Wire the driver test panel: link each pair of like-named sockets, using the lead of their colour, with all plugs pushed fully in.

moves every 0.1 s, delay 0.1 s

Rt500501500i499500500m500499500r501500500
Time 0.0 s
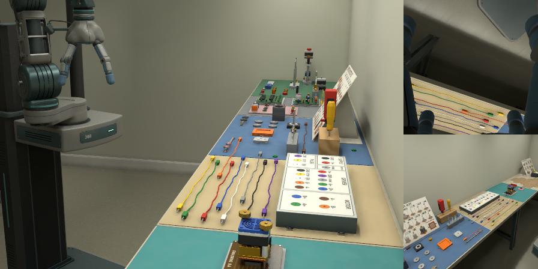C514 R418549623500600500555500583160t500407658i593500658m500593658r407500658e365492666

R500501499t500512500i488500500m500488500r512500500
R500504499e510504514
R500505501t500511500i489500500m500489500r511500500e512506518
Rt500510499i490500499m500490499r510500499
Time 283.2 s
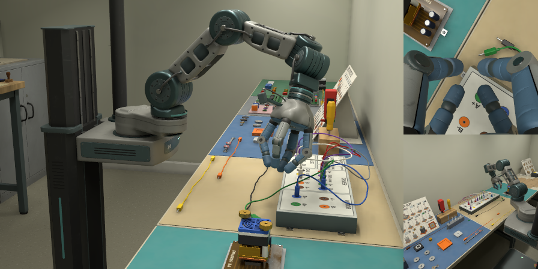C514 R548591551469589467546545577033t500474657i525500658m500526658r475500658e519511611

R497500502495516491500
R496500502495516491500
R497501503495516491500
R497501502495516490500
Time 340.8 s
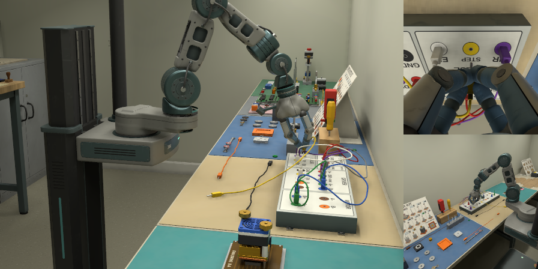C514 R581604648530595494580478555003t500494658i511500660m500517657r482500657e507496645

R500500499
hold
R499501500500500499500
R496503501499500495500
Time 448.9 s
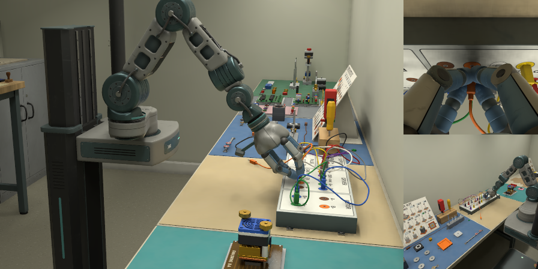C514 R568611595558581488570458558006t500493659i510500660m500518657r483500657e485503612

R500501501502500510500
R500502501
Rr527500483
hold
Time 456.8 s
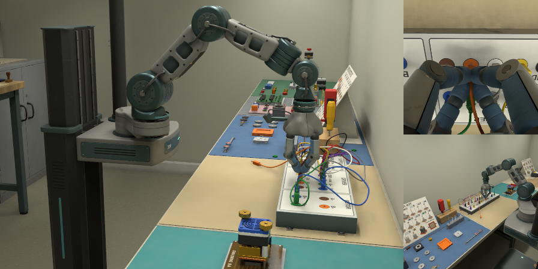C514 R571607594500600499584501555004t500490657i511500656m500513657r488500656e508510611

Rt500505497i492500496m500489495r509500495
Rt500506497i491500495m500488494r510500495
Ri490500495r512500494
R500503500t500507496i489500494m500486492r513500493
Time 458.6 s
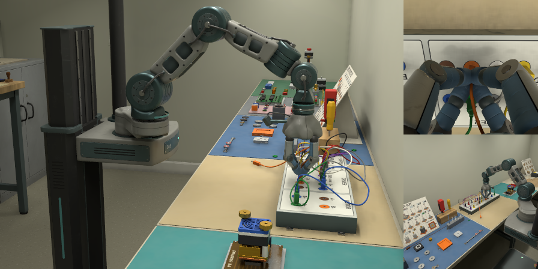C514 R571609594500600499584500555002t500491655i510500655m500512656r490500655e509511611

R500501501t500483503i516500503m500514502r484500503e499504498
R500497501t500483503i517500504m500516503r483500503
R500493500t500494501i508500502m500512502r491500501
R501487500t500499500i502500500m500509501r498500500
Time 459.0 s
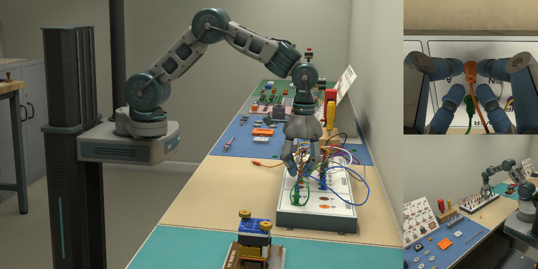C514 R571608594500600499584501555035t500472658i526500658m500526658r473500658e508511610

R501481501
R499472504501501501500t500502500m500503500
R497466510502502502500m500500499
R492472524504506504500m500496500
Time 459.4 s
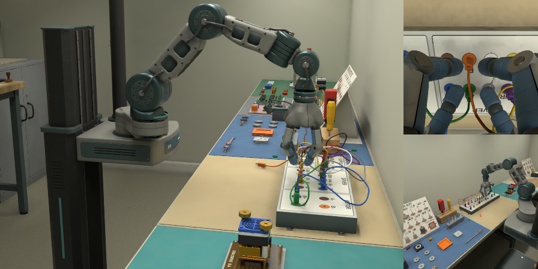C514 R571597596499600501584501554038t500474658i526500657m500531658r474500657e505507612

R487482539506510506500m500495500
R485492548507512508500m500495500
R485497550508512509500
R484500550508512510500
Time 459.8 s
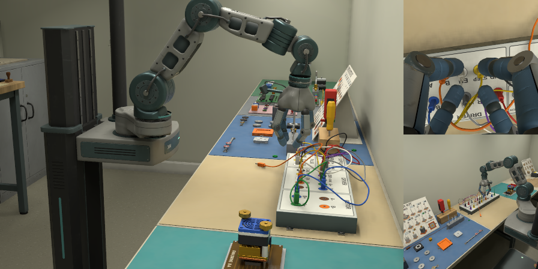C514 R565591615490599511592505540033t500475658i526500657m500526658r474500657e504503616

R484500550507512510500
R484502551507512510500
R484505551507512510500
R485510550507512511500
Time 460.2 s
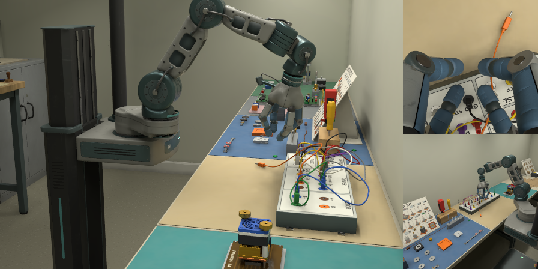C514 R558592637479595522596515524032t500475658i526500657m500526658r474500657e507502622

R485515549506512511500
R486521547505511511500
R486525545505510510500
R488528539505509509500
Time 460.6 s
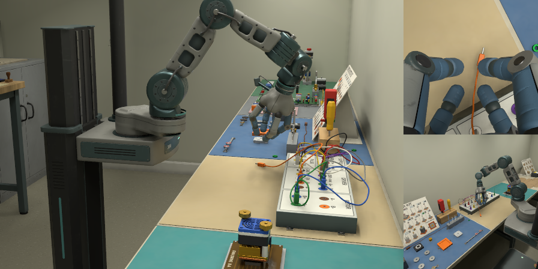C514 R551600657469589533595529510032t500475658i526500657m500526658r474500657e515503628

R490529532504508508500
R493526520503506506500e518514504
R497522510501503503500e511513500
R499513503501501501500e507507500
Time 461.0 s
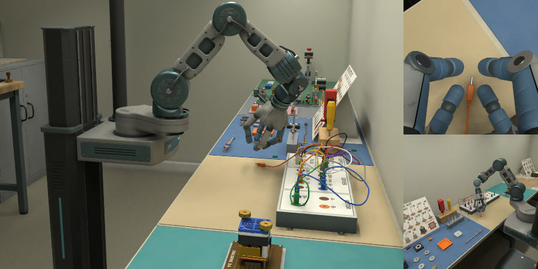C514 R548611667464585539593538503032t500475658i526500657m500526658r474500657e522509630

Re503502500
hold
hold
R502503495501506496500
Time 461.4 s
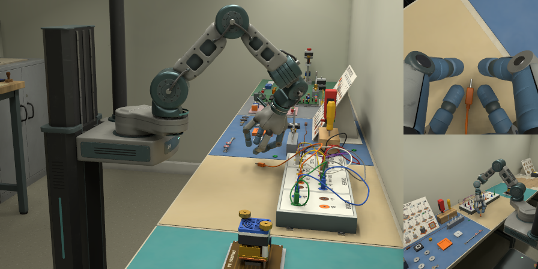C514 R548612667464585539593538503032t500475658i526500657m500526658r474500657e523509630

R505507491502512492500
R505507487503514490500
R505507488502513490500
R504514493501508494500
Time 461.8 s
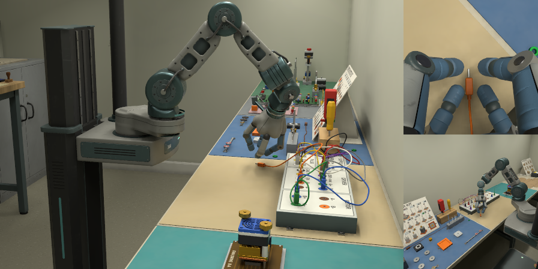C514 R551615663483587547596526487032t500475658i526500657m500526658r474500657e516507625

R501520497
R501520499
R500515500
R499508500498500503500
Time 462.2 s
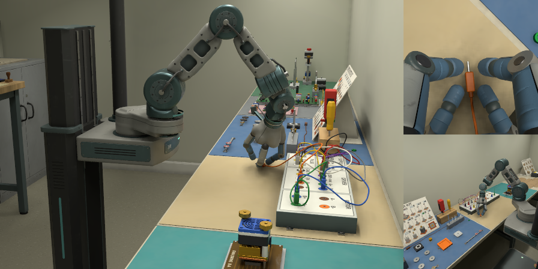C514 R551623662486587548596524485032t500475658i526500657m500526658r476500657e520510624

R500504500496501506500
R500503501495500508500
R499504500495500508500t500506500i495500500m500496500r501500502
R498505500
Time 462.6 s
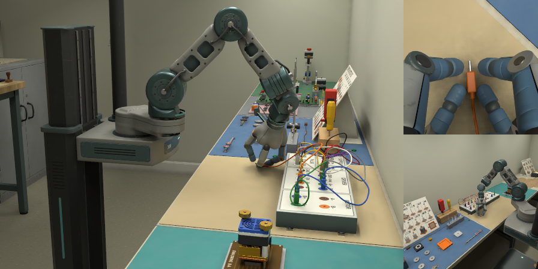C514 R551623662478588542593532483028t500476658i525500657m500522656r479500656e523511627

R498505500499500503500m500498501r501500501
Rt500506499i495500500m500504501r496500501
Rt500506499i495500500r495500501
Rt500505500
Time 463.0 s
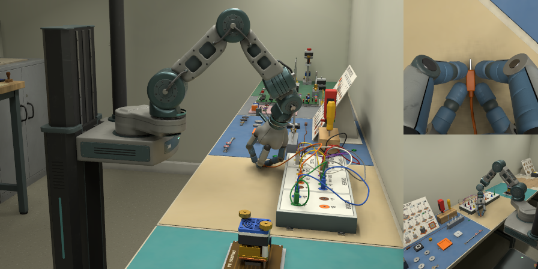C514 R551624662476588542593534482017t500484657i519500657m500520655r481500656e524512627

Rt500504500i495500500
Rt500504500i495500500m500505502
Rt500505500i495500500
R498502501t500499500i495500500
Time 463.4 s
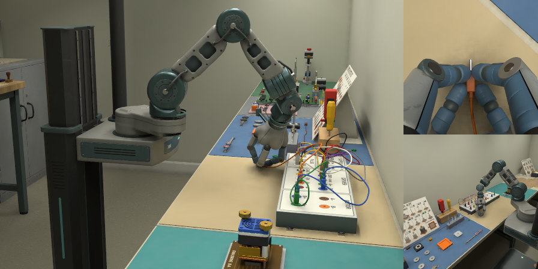C514 R551624662476588542593534483013t500488658i514500658m500520655r481500655e524512627

Rt500501499i499500499m500504502r496500502
Rt500505497i492500496m500496499r504500499
hold
Rt500505498i492500496r505500499
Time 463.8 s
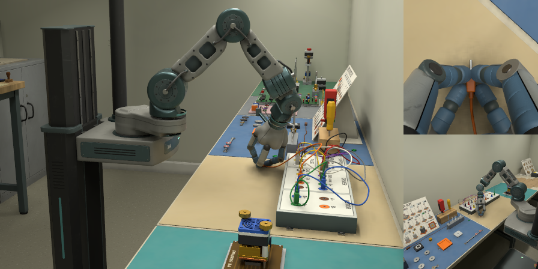C514 R551624662476588542592534482012t500490657i512500657m500520655r481500655e524512627

R499502500t500505498m500496499
Rt500505497i492500495m500495498r505500498
Rt500506497i490500495m500493498r506500497
Rt500507496i489500494m500492497r507500496
R499501501499500500500i489500494r508500496
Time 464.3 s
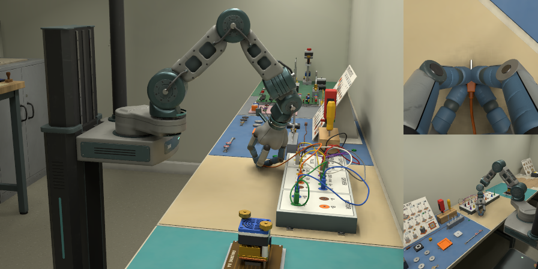C514 R551624662476588542592534482011t500490656i511500656m500520655r482500655e524512627

R499498501495500497500t500507496i488500493m500491496r509500496
R498492502490500494500t500508496i487500493m500490495
R497484502486500492500t500509495i486500492m500488494r510500495
R498478502484500491500i485500491m500487493r511500494
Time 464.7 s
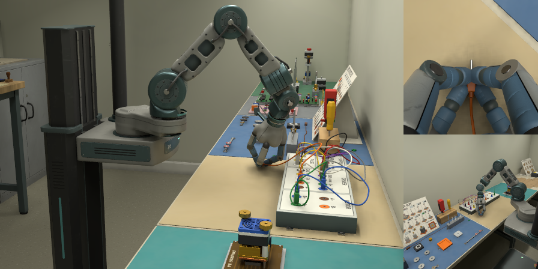C514 R551622662481593533594527479009t500491656i510500656m500519655r482500655e517505632

R498475504484500491500t500510494m500486493r513500493
R498477505485500492500i483500490m500486493r514500493
R499486503490500495500t500511494i482500489m500485492r514500492
R500495501i481500488m500483491r515500491
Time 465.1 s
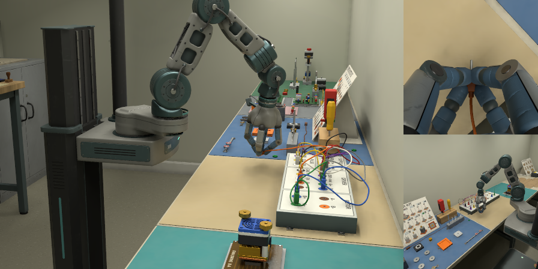C514 R550612663493599512596509475008t500491655i510500656m500519655r483500655e505498639

Rt500512493i480500487m500482490r516500491
Rt500510494i483500489m500485492r513500493
R500498499
R501491492
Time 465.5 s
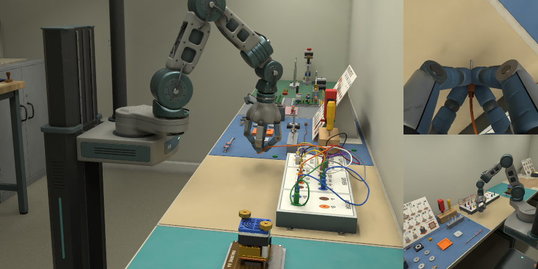C514 R550612663494599510596509475008t500492655i510500656m500519655r483500655e505498639

R501482483499499499500
R501473474498497497500
R501466467498496495500
R501463464497495495500t500512493i480500487m501482490r516501491
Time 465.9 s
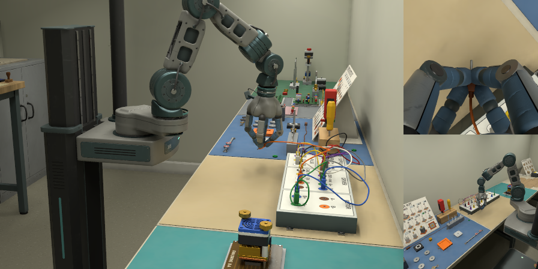C514 R551603655497600509597505478008t500492655i510500656m500519655r483500655e495494634

R501462464496494495500t500514491i478500485m501480488r519501489
R501463464496494495500t500516490i475500483m501477486r521501487
R502465462496494494500m501477486
R503467460495494494500m501477487r521501488
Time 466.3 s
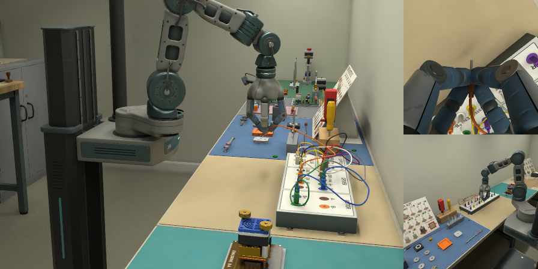C514 R551586639505600504599496486007t500492655i509500655m500518655r483500654e481492628

R505471458495494494500r521501488
R507477456495494493500m501478487r521501488e485500489
R509483452494494493500m501478486
R510488451494494494500m501477486
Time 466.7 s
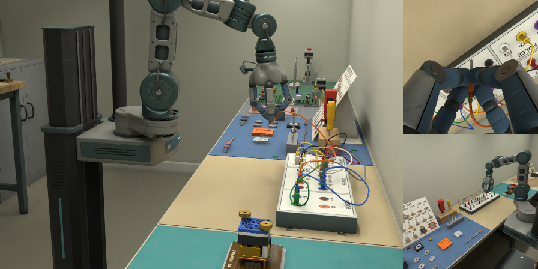C514 R554575620515599498599485496007t500492655i509500655m500518655r483500655e474492624

R512491451494495494500m501477486r521501487
R512492450494495494500m501478486r521501487
R511493450494494494500m501478486r521501487
R512494451493494495500m501477486r521501487
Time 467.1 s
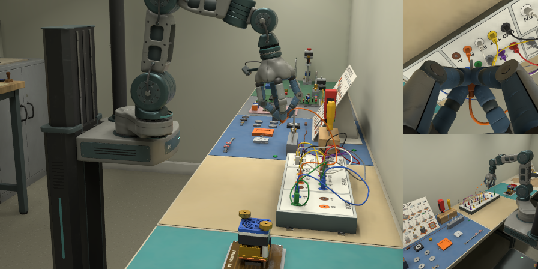C514 R559571598523597492597477506007t500492655i509500655m500518655r483500655e476493620

R513495451493495496500m501478486r521501487
R513498451494495496500m501478486r521501487
R514503451495495496500m501478486r521501487
R515512453495495497500m501478486r521501487
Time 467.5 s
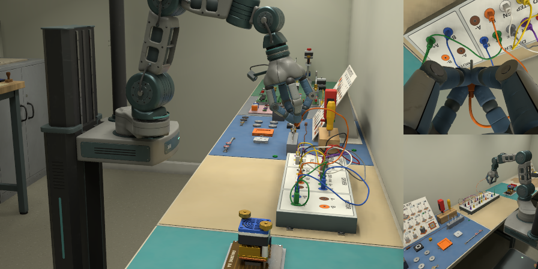C514 R564569576530594486595473516007t500492655i509500655m500518655r483500655e481495614

R516522458496494497500m501478486r521501487
R516532464496495496500m501478487r521501488
R515539470495495496500m501478487r521501488
R514544477494495496500m501478486r521501487
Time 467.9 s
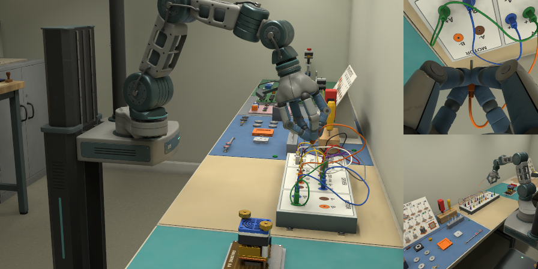C514 R571580559535592483592470526007t500492655i509500655m500518655r483500655e490500604

R512546481495495495500m501477486r521501487
R507545487496496496500m501477486r521501487
R504542493497498497500m501478486r521501487e510516487
R503534498498499498500m501478486r521501487
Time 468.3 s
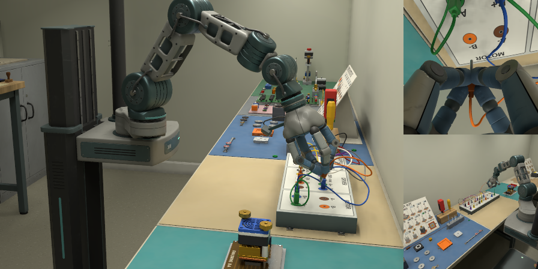C514 R576599551541589479588467534007t500492655i509500655m500518655r483500655e496507598

R501524500m501478486r521501487
R501513502m500478487r522500487
R500505502
hold
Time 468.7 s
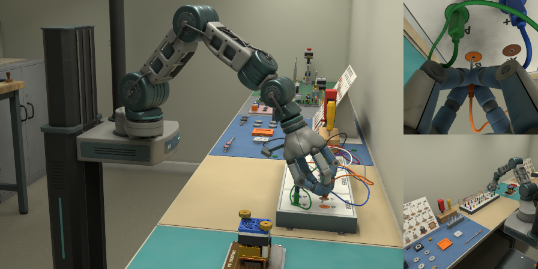C514 R576607550542588479588467535007t500492655i509500655m500518655r483500655e498510596

hold
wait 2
R501500501
hold
hold
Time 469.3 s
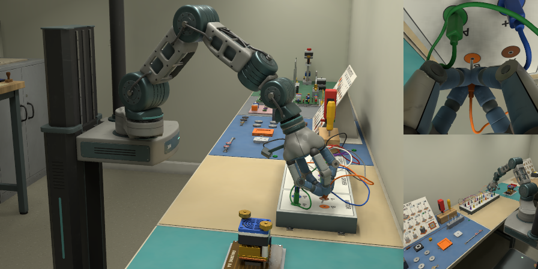C514 R576607551542588479588467535007t500492655i509500655m500518655r483500655e498510596

hold
R498504501496500493500
R497508502494500488500
R498506502495500491500
R501504501498500496500
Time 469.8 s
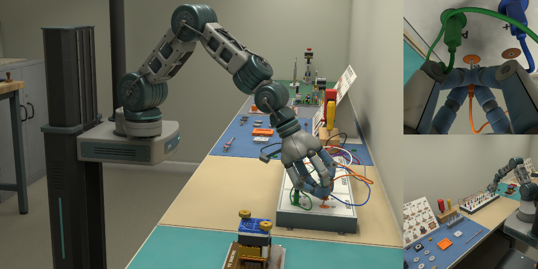C514 R576609551551582474584460537007t500492655i509500655m500518655r483500655e496509596

R503504500
R502503499
R501502500501500501500
R500501501502500504500
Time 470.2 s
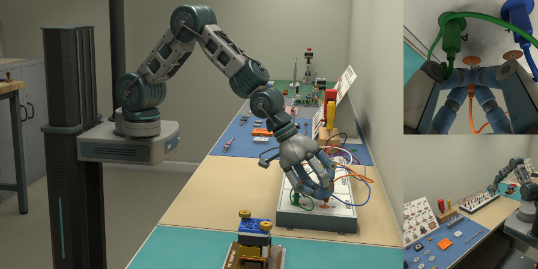C514 R577610550552581474583459537007t500492655i509500655m500518655r484500655e496510596

R498500501504501509500
R496500502507501513500
R495500503508500515500
R495500502507500515500
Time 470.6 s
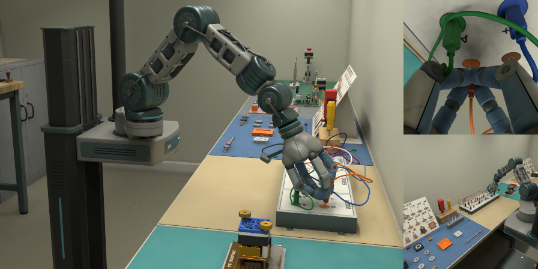C514 R576610551540590480588469534007t500492655i509500655m500518655r483500655e500511596

R497500502505500510500
hold
hold
hold
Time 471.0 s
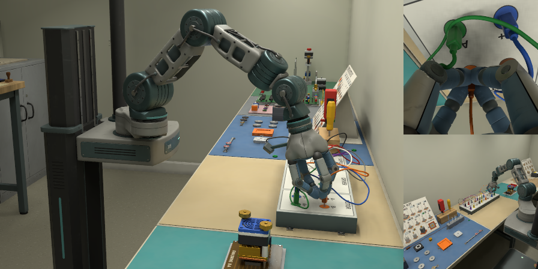C514 R574610552529594485591477533007t500492655i509500655m500518655r483500655e503512595

hold
hold
hold
R500503501499501498500t500518488i471500479m500474483r526500483
R500505500498501497500t500522484i466500472m500468477r532500477
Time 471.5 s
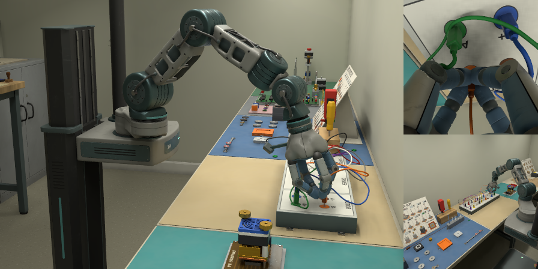C514 R575610552530594485591476533007t500492655i509500655m500518655r483500655e502512595

R500505500502500504500t500523484i465500471m500467476r533500476
R501505500507500513500t500523484r533500476
R502506499509500518500i465500471
R501505499508500517500
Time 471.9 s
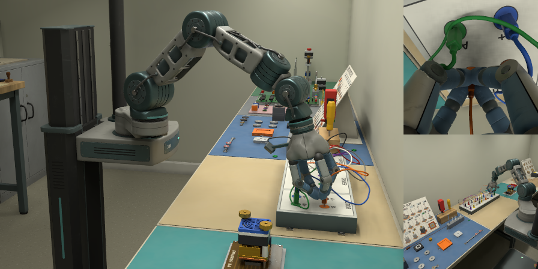C514 R575611552521597490593483532006t500493654i509500655m500518654r484500654e509517594

R499504500506500511500
R499505500
R498505501501500502500
hold
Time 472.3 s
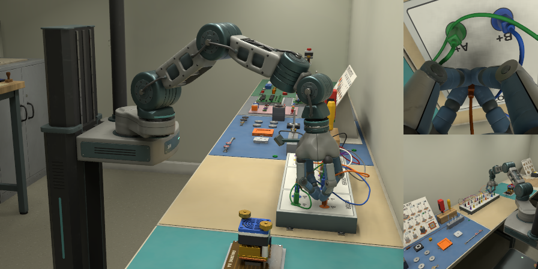C514 R575611552509599496595493531006t500493654i509500655m500517654r484500654e513521593

Rt500522484
Rt500517488i472500478m500474483r526500482
R499505500t500511493i480500486m500481490r519500489
Rt500508495i485500489m500486493r514500492
R500503500502500504500t500502497i492500493m500490495r510500495
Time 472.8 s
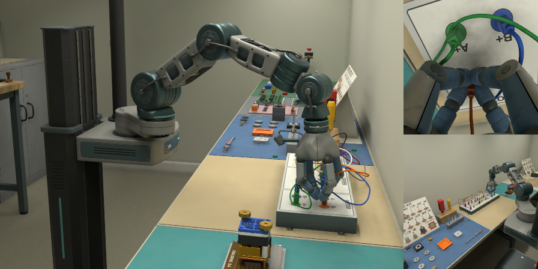C514 R575611552509600496595493531007t500492655i510500655m500518654r484500654e513521593

R500502500503500506500t500490501i506500499m500499500r501500500
Rt500482503i516500503m500505503r494500503
R500500499t500483503i516500503m500505503r493500503
R500500499500500501500t500490502i512500503m500505503r493500503
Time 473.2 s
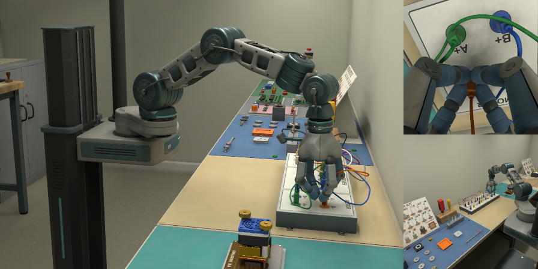C514 R575611552504600498595497531022t500480656i518500656m500521656r480500656e516524592

Ri505500501m500504502
R500499500i501500500m500502500r499500500
R500497500t500501500m500500499
R501494499500500501500i499500500m500499499
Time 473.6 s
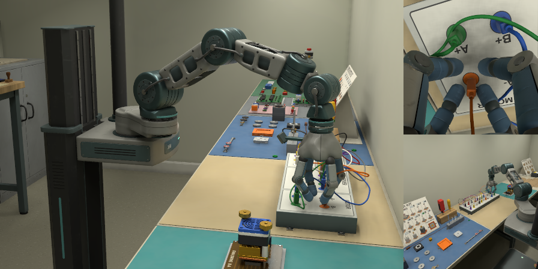C514 R575611552503600498595498531032t500474657i526500657m500525658r476500658e516524592

R504491499501500501500
R509491496501500502500
R511493494501500502500i499500500
R509497497t500501500i499500500
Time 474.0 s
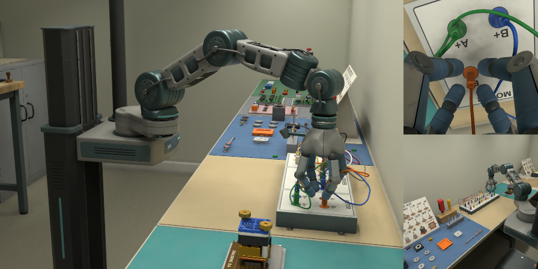C514 R577607551501600500595499531030t500475657i525500657m500524657r476500657e520528592

R503499499
hold
Rt500504500i495500500m500495500r505500500
Rt500504500
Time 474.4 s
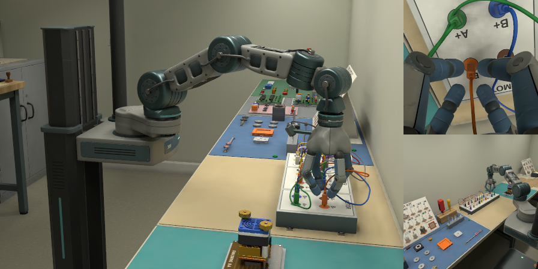C514 R578606550500600500595500531029t500476657i524500657m500524657r476500657e521529592

Rt500504500r505500500
R500501500t500505500i495500500m500495500r505500500
Ri495500500m500495500r505500500
R500500500t500505500i495500500r505500500
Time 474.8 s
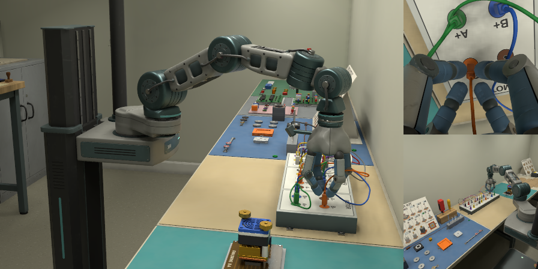C514 R579607550500600500595500531018t500482657i519500657m500518657r482500657e521529592

Rt500505500i495500500m500495500r505500500
Rt500505500i495500500m500495500r505500500
Rt500505500i495500500m500495500r505500500
Rt500505500i495500500m500495500r505500500
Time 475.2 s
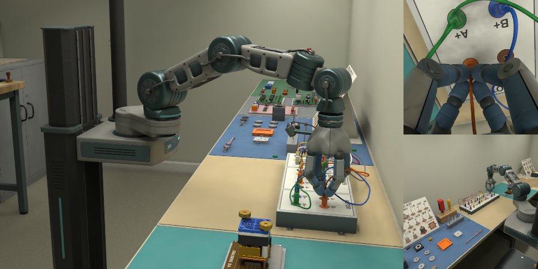C514 R578607550500600500595500531007t500487658i513500658m500513658r487500658e521529592

Rt500500499i500500499m500495500r506500500
Rt500499499i501500499m500494499r506500499
Rt500507497i491500495m500492495r509500495
Rt500517491i475500485m500478485r523500484
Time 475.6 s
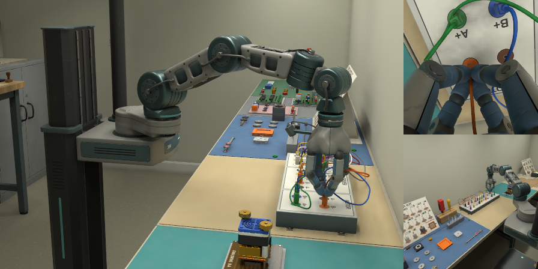C514 R579606550500600500595500531004t500487657i514500658m500510658r491500659e521529592

Rt500525485i463500475m500467474r534500473
Rt500521487i468500479m500471479r529500478
Ri469500480m500473480r528500480
Rt500514492i475500485m500478486r522500485
